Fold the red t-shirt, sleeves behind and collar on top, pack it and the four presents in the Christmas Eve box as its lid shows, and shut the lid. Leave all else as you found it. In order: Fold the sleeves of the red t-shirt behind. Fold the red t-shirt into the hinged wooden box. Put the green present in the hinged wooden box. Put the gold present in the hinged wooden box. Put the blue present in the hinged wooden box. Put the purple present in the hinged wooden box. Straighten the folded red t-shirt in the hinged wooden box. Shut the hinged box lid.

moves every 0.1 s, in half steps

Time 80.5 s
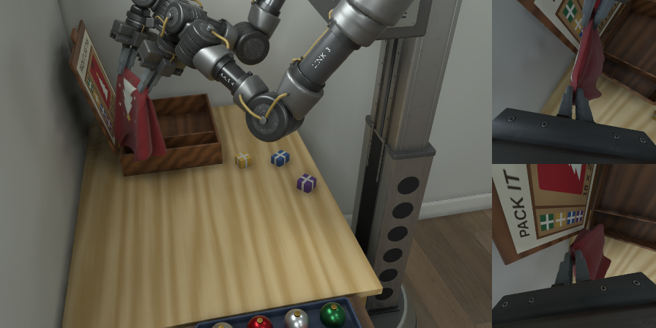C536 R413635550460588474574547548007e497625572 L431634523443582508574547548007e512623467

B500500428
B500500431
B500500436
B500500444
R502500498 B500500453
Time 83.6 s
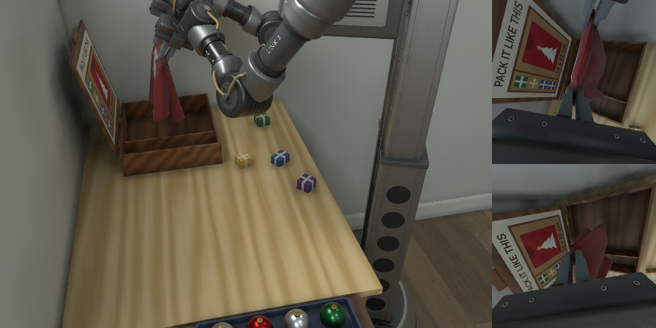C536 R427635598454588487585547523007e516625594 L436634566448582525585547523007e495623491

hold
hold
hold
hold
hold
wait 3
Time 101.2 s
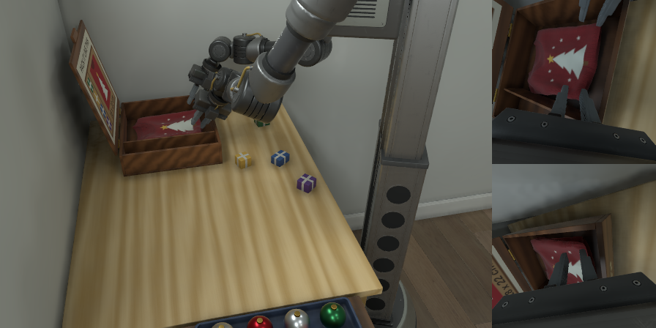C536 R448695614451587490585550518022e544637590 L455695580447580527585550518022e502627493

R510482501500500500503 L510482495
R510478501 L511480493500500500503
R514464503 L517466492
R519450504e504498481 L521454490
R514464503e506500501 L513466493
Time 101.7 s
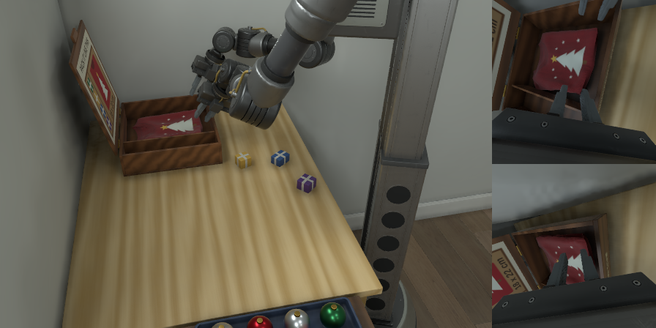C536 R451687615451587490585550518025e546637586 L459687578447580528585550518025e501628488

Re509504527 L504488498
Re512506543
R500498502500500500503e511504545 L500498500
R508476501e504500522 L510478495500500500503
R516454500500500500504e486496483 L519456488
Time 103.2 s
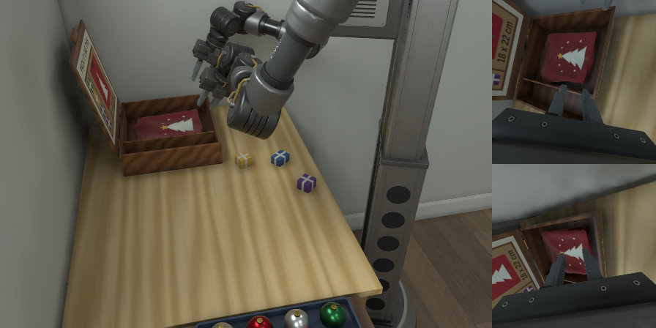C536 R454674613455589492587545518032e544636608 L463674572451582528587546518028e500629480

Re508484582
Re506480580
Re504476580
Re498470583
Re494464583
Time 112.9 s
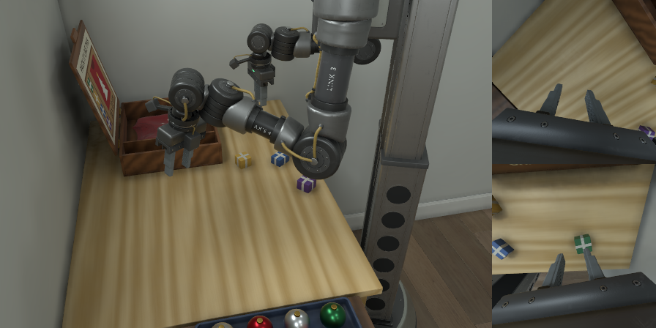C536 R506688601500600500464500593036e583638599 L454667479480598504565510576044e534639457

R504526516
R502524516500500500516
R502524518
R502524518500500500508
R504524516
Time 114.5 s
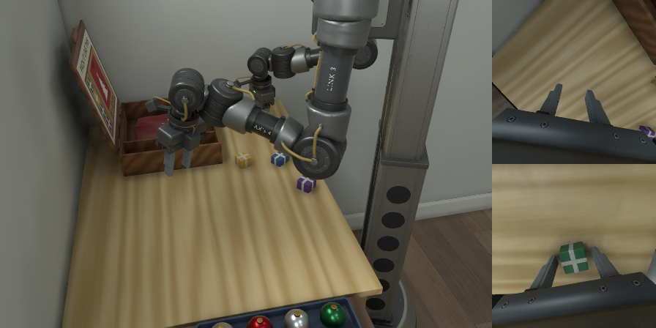C536 R507709607500600500464500593064e581638591 L454667479480598504565510576044e534639457

hold
R500498500500500500497
R500498500500500500497
hold
R500500500500500500497
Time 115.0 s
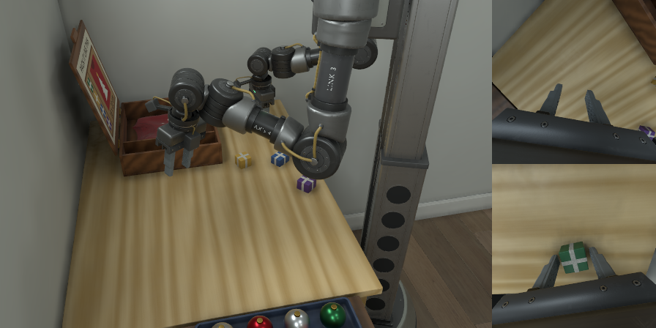C536 R507709607500600500464500593058e581638591 L454667479480598504565510576044e534639457

hold
R500500500500500500497
hold
R500500500500500500497
hold
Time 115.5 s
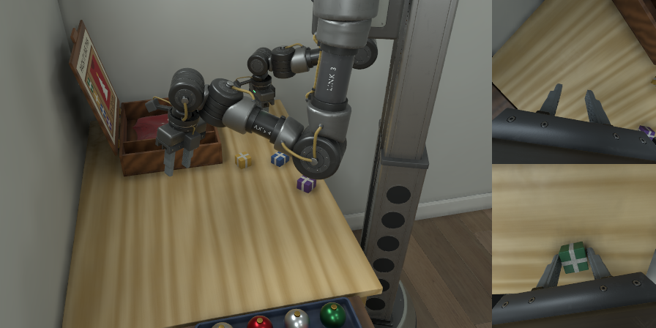C536 R507709607500600500464500593049e581638591 L454667479480598504565510576044e534639457

R500500500500500500497
hold
R500500500500500500497
hold
R500500500500500500497
hold
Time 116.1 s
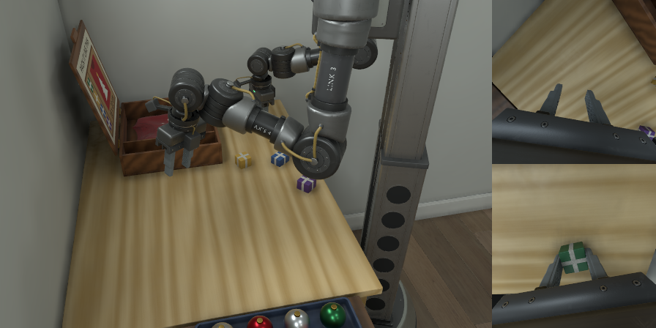C536 R507709607500600500464500593042e581638591 L454667479480598504565510576044e534639457

R500500500500500500497
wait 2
R498488500
R498474500
R498468500
R498470498
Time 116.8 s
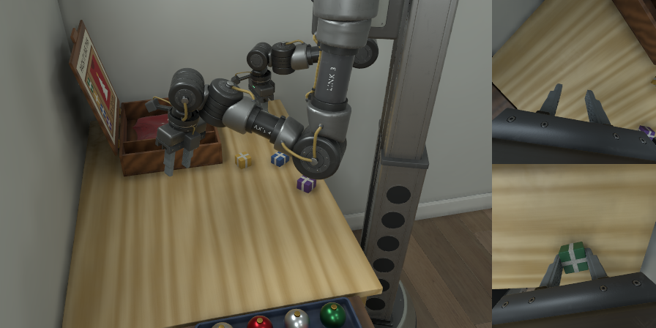C536 R506705607500600500463500593042e581638592 L454667479480598504565510576044e534639457

R494470499500496500500
R488470497500492500500
R479470494498484500500
R471470491498478500500
R465470487500472500500
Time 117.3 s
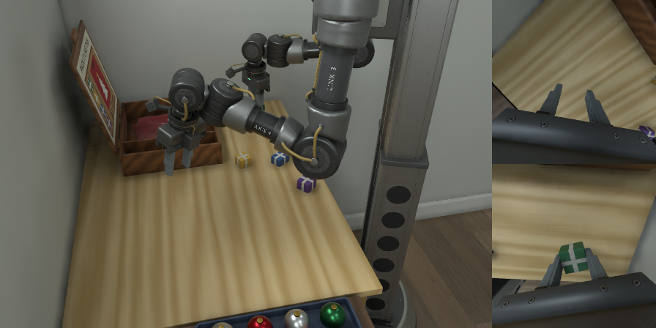C536 R501696606500600500452500588042e579639594 L454667479480598504565510576044e534639457

R460472486500468500500
R458472486500466500500
R458472484500466500500
R458470484500466500500
R458470486500466500500
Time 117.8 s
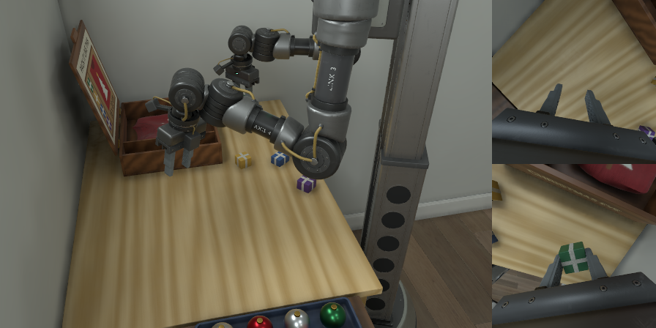C536 R490688602500600500427500568042e569640596 L454667479480598504565510576044e534639457

R460470486500468500500
R462472486500470500500
R477484492500480500500
R492494497
hold
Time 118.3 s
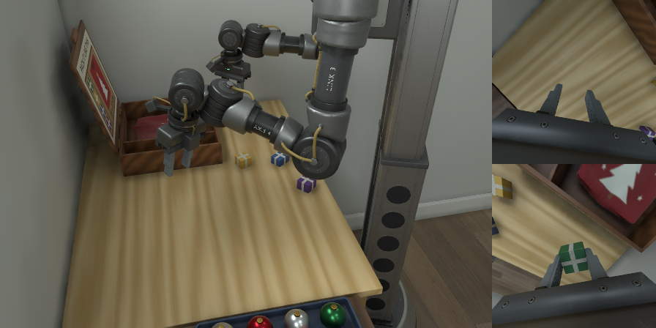C536 R484684599500600500416500554042e561639595 L454667479480598504565510576044e534639457

hold
B500500501
B500500509
B500500523
B500500539
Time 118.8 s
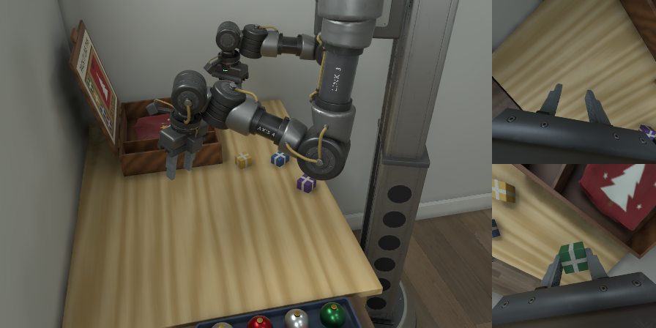C536 R481684596500600500414500550042e559639595 L456667474479598503561511578044e536639456

L502500496 B500500552
R498500496 B500500562
B500500568
R500500498500498500500 B500500569
L500500500 B500500567
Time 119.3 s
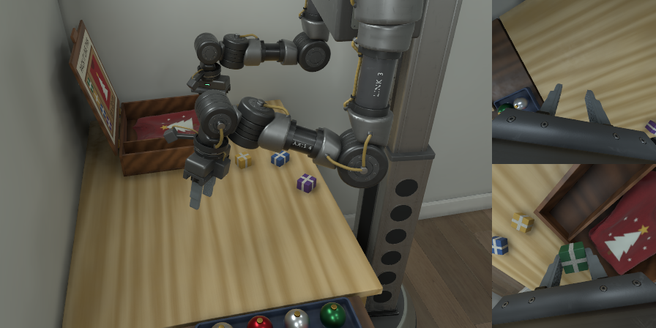C536 R467684571500600500404500527042e544639590 L472667448479598498540510591044e554639449

B500500562
R500498502 B500500551
B500500539
B500500524
L498498504
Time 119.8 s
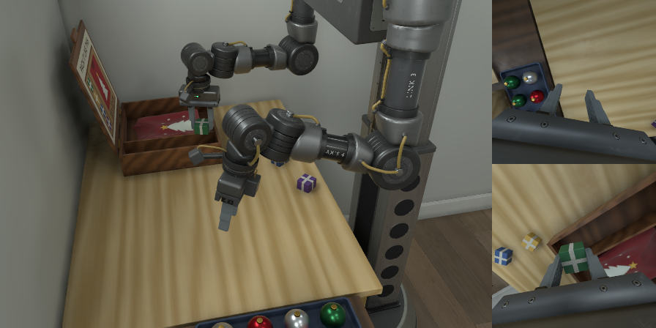C536 R462684555500600500401500513042e533639584 L485667433480598495526510596044e568639448

R500500504500502500500
L498500502
hold
hold
R475502494500494500500
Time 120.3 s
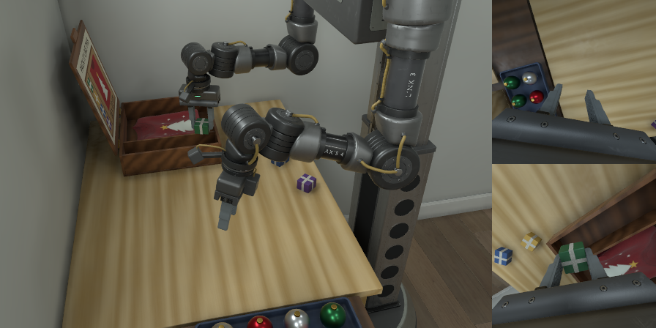C536 R462684556500600500401500514042e533639584 L485667434480598495527510596044e568639448

R451504491500490502500
R439504490500488502500
R439504490500486502500
R439504490498486502500
R441504488498486504500
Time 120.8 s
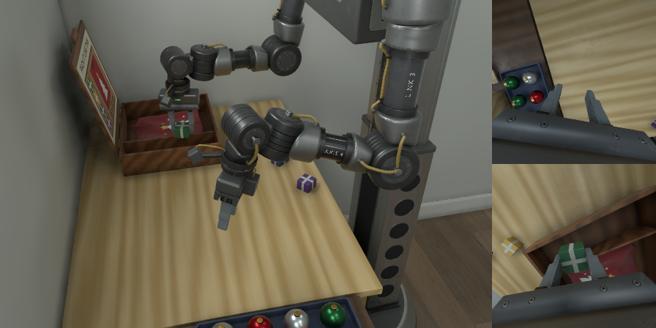C536 R447685553499600500400499502042e521637579 L485667434480598495527510596044e568639448

R441502490500488504500
R441502490500488502500
R439504490500488502500
R439504488500488502500
R441504490500486502500
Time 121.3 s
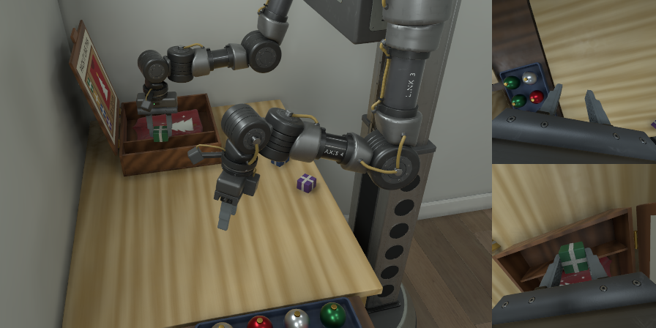C536 R429687550497600500401497489042e506633576 L485667434480598495527511596044e568639448

R443504490498486504500
R447506491498488504500
R453510493500490502500
R465520495500494502500
R476528496500496502500
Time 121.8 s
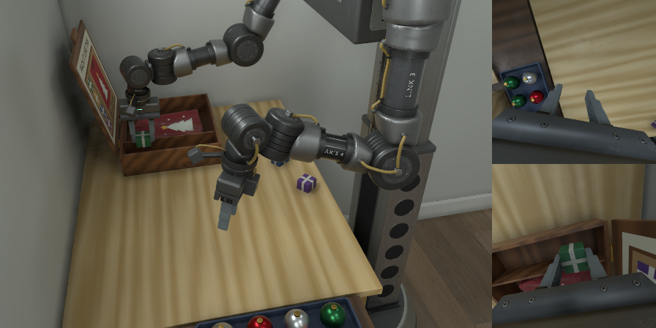C536 R417690548495600499402495480042e493627574 L485667434480598495527510596044e568639448

R486534497
R494538499
R496538498
R496536498
R496530498
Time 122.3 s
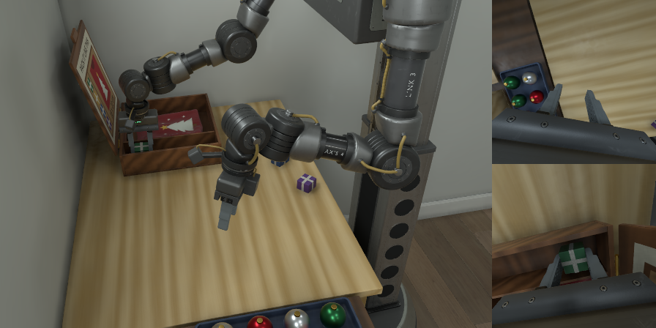C536 R415700548495600499402495480042e488624573 L485667434480598495527510596044e568639448

R498526500
R500520500
R500518500
R500518500
R500518500
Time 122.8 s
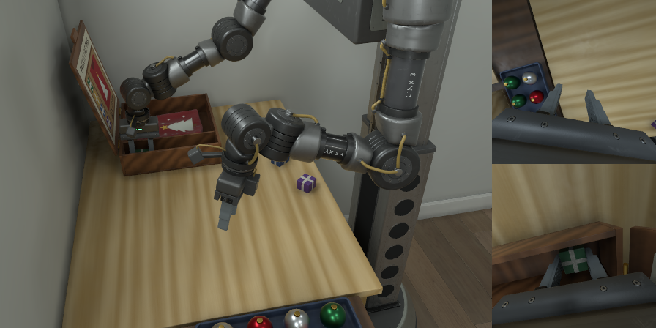C536 R415706548495600499402495480042e486622573 L485667434480598495527510596044e568639448

hold
hold
hold
R502500500
hold
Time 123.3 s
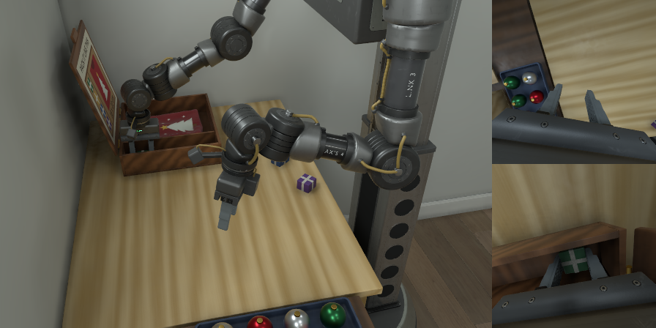C536 R415707548495600499402494480042e485622572 L485667434480598495527510596044e568639448

R500504500
R500506500500500500508
hold
hold
hold
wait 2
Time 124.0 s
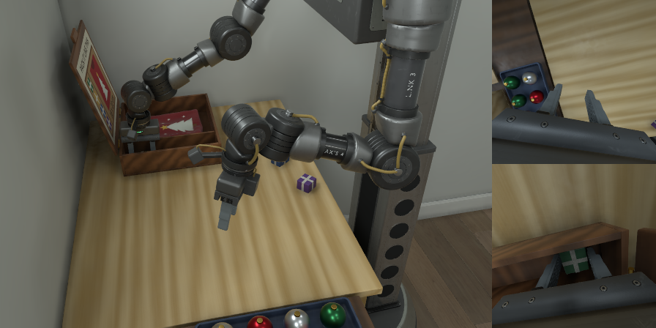C536 R415708548495600499402495480050e485621572 L485667434480598495527510596044e568639448

R500490500
R500478500
R500472500
R502472500
R502460500
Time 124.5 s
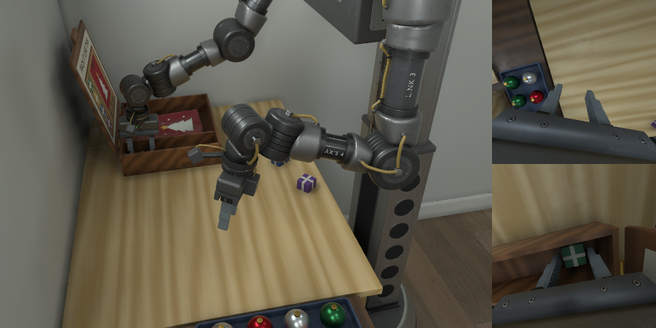C536 R415702547494600499402494480050e487623573 L485667434480598495527510596044e568639448

R504450502
R512448501
R524454500500498498500
R542466500500494498500
R558478500500492498503
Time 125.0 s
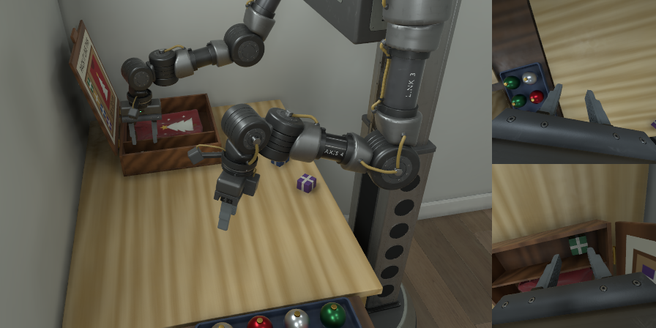C536 R420690548495600499403495478050e495628574 L485667434480598495527510596044e568639448

R574490501500490498500
R582496500502488498500
R586498499502488498500
R586498499500488498500
R586498497500488498500
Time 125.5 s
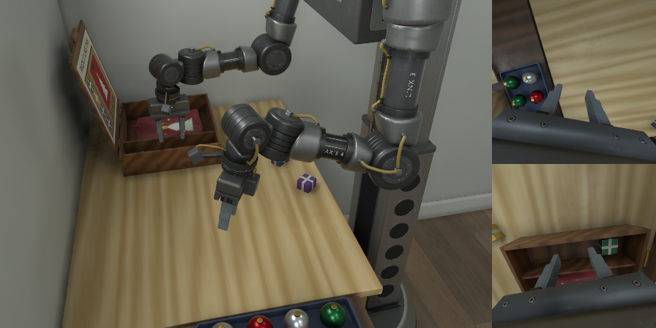C536 R441688548496600499405496468053e515636576 L485667434480598495527510596044e568639448

R584498498502488498500
R584498500502488496500
R584498500500488496503e572510517
R584498500500488498500e571508523
R584498500502488498500
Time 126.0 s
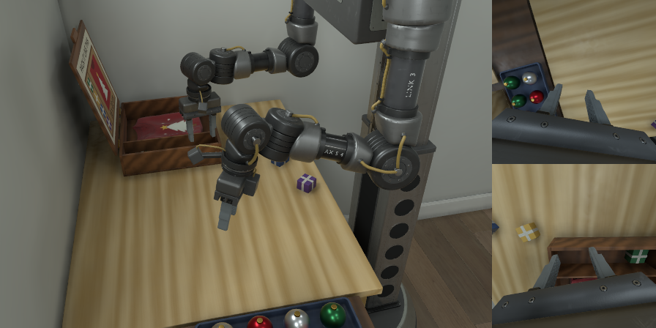C536 R464687547498600499409498458056e535639581 L485667434480598495527510596044e568639448

R586498499502488498500
R584498500500488498500
R576502500500490498500
R568508499502492498500
R552520499502494498500
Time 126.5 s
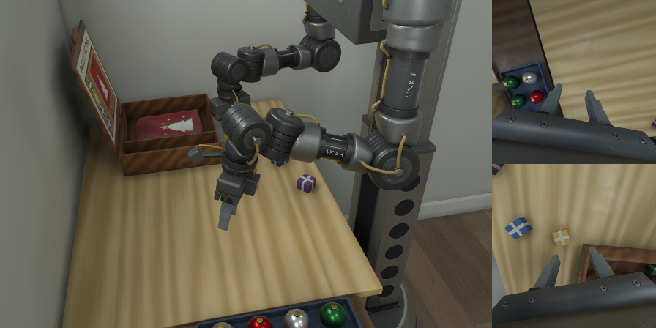C536 R485688547499600500414499449056e551639588 L485667434480598495527510596044e568639448

R538532498500496498500
R522542498
R514544497
R508530497
hold
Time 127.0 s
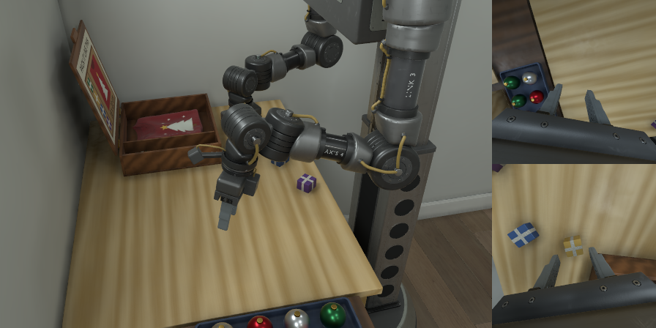C536 R491697546500600500415500448056e552638594 L485667434480598495527510596044e568639448

hold
hold
hold
R500518500
R500536500
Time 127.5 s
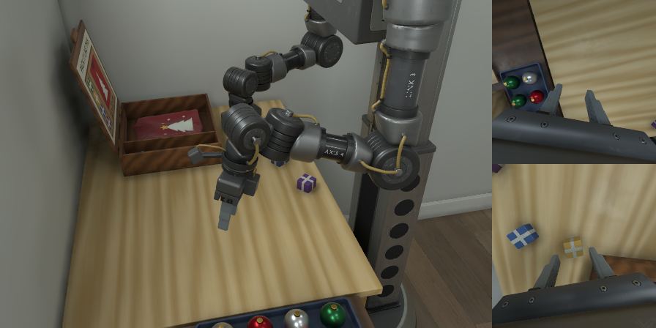C536 R491697546500600500415500448056e552638594 L485667434480598495527510596044e568639448

R498542500
R500540500
R500530500
R500520500
R500514500
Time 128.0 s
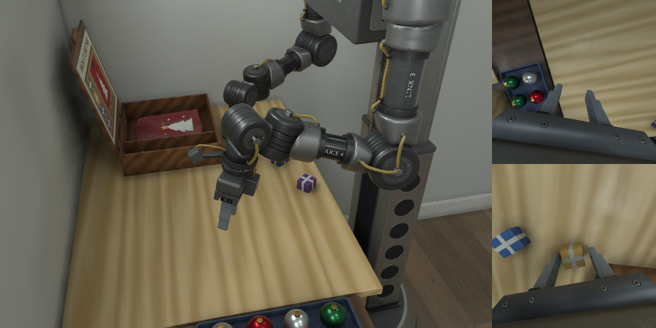C536 R491707546500600500415500448056e548639596 L485667434480598495527510596044e568639448

R502512502
R500508500
hold
R500500500
R502500500500500500497
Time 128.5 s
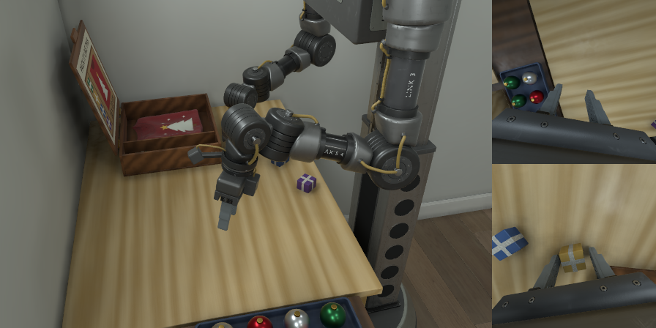C536 R491709546500600500415500448056e547639597 L485667434480598495527510596044e568639448

hold
hold
R500498500500500500497
hold
R500500500500500500497
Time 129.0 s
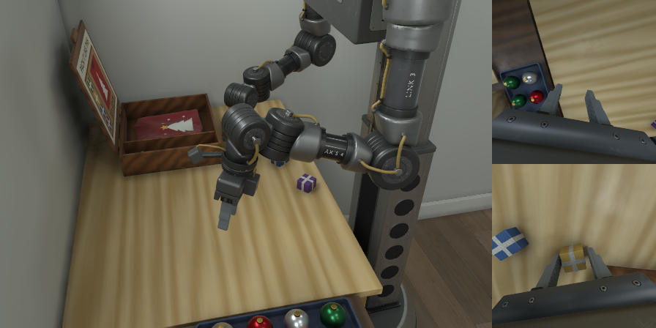C536 R491709546500600500415500448050e547639597 L485667434480598495527510596044e568639448

hold
R500500500500500500497
hold
R500500500500500500497
hold
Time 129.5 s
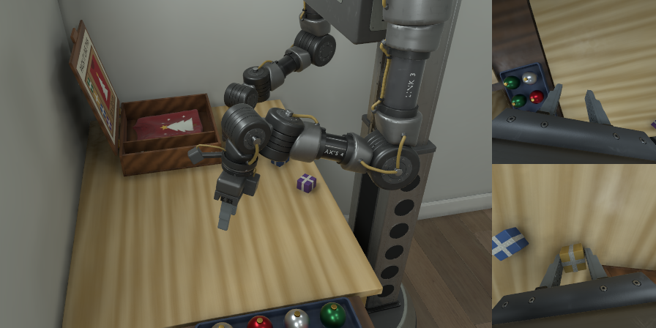C536 R491709546500600500415500448041e547639597 L485667434480598495527510596044e568639448

R500500500500500500497
hold
R500500500500500500497
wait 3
R500500500500500500497
hold
hold
R500486500
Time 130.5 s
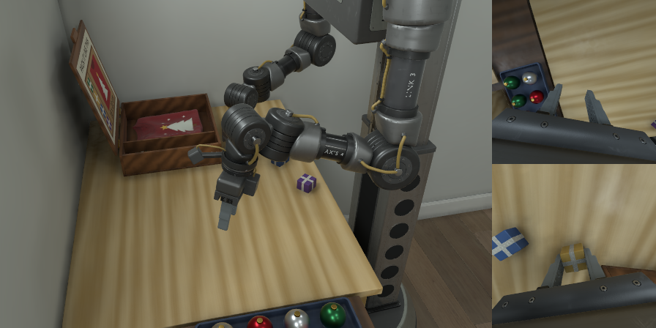C536 R491709546500600500415500448038e547639597 L485667434480598495527510596044e568639448

R500472500
R500464500
R500464502
R498464502
R496464502500502500500
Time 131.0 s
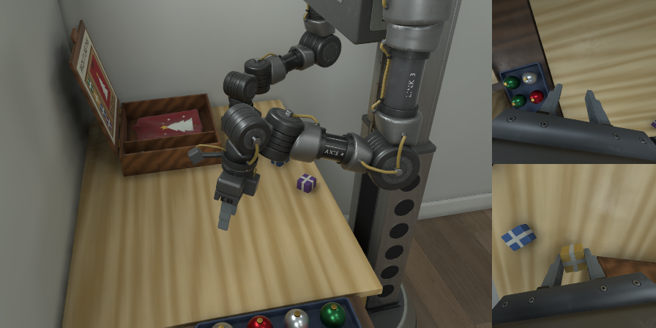C536 R491700546500600500415500448038e551639595 L485667434480598495527510596044e568639448

R492466505500506500500
R491464509500508500500
R489462511500510500500
R485462512500510500500
R479466510500510500500
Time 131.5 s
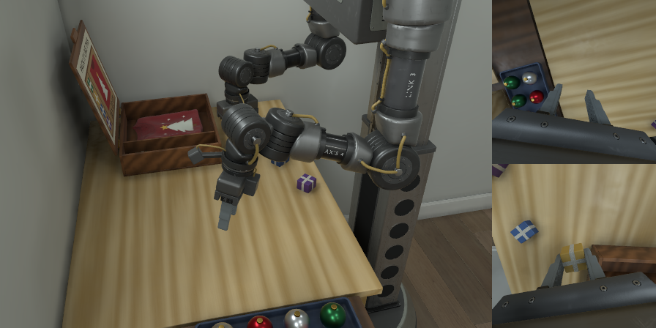C536 R488690549500600499411499455038e554638590 L485667434480598495527510596044e568639448

R471472509500510500500
R457480508502510500500
R444488506502510500500
R434494503500510500500
R428498501500508500500
